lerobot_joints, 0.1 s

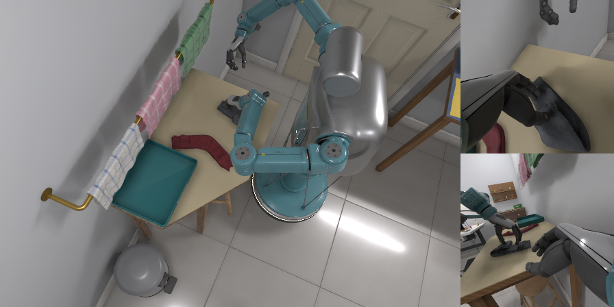R joints 109 61 -148 80 -163 -63 -73, 436 -284 879, -42 72 -55, 80 58 16, 26, tips 15 26 124, 21 67 125, 4 67 125. L joints 84 11 -97 108 43 -75 74, 421 -63 835, -9 6 -99, -86 49 11, 40, tips 15 -19 124, 21 -75 125, 4 -74 125. Torso joints 258. Base. Camera 464 761 2213, -3 -41 -91, -99 -14 10
{"right_j1.pos": 108.8, "right_j2.pos": 60.5, "right_j3.pos": -147.6, "right_j4.pos": 80.1, "right_j5.pos": -163.3, "right_j6.pos": -63.1, "right_j7.pos": -72.9, "right_grip.pos": 27, "right_thumb_x.pos": 15.3, "right_thumb_y.pos": 26.2, "right_thumb_z.pos": 124.3, "right_index_x.pos": 20.8, "right_index_y.pos": 67.2, "right_index_z.pos": 125.3, "right_middle_x.pos": 4.0, "right_middle_y.pos": 67.3, "right_middle_z.pos": 125.0, "left_j1.pos": 84.4, "left_j2.pos": 10.7, "left_j3.pos": -97.2, "left_j4.pos": 107.6, "left_j5.pos": 43.0, "left_j6.pos": -75.2, "left_j7.pos": 73.8, "left_grip.pos": 42, "left_thumb_x.pos": 15.1, "left_thumb_y.pos": -19.4, "left_thumb_z.pos": 124.2, "left_index_x.pos": 20.7, "left_index_y.pos": -74.8, "left_index_z.pos": 125.4, "left_middle_x.pos": 3.9, "left_middle_y.pos": -74.0, "left_middle_z.pos": 125.0, "t1.pos": 257.6, "forward.pos": 0.0, "left.pos": 0.0, "turn_left.pos": 0.0}

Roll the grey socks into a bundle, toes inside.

{"right_j1.pos": 108.8, "right_j2.pos": 60.5, "right_j3.pos": -147.6, "right_j4.pos": 80.1, "right_j5.pos": -163.4, "right_j6.pos": -63.1, "right_j7.pos": -72.9, "right_grip.pos": 27, "right_thumb_x.pos": 15.2, "right_thumb_y.pos": 26.3, "right_thumb_z.pos": 124.3, "right_index_x.pos": 21.0, "right_index_y.pos": 67.8, "right_index_z.pos": 125.4, "right_middle_x.pos": 4.0, "right_middle_y.pos": 67.5, "right_middle_z.pos": 124.7, "left_j1.pos": 82.8, "left_j2.pos": 11.9, "left_j3.pos": -98.6, "left_j4.pos": 111.0, "left_j5.pos": 34.3, "left_j6.pos": -75.8, "left_j7.pos": 79.0, "left_grip.pos": 42, "left_thumb_x.pos": 15.0, "left_thumb_y.pos": -19.6, "left_thumb_z.pos": 124.2, "left_index_x.pos": 20.7, "left_index_y.pos": -74.8, "left_index_z.pos": 125.3, "left_middle_x.pos": 3.9, "left_middle_y.pos": -73.9, "left_middle_z.pos": 125.0, "t1.pos": 257.6, "forward.pos": 0.0, "left.pos": 0.0, "turn_left.pos": 0.0}
